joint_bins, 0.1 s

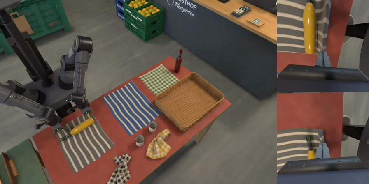R joints -16 38 3 115 -26 44 132, 361 -93 92, -14 0 -99, -99 1 14, 2. L joints -7 38 13 115 -34 47 -43, 365 103 91, -14 0 -99, -99 1 14, 2. Torso joints 537. Base. Camera 1118 1 1216, -47 36 -80, 62 78 -1

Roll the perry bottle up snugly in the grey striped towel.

132 132 130 117 133 139 120 6 130 132 129 118 132 137 122 7 128 128 128 128
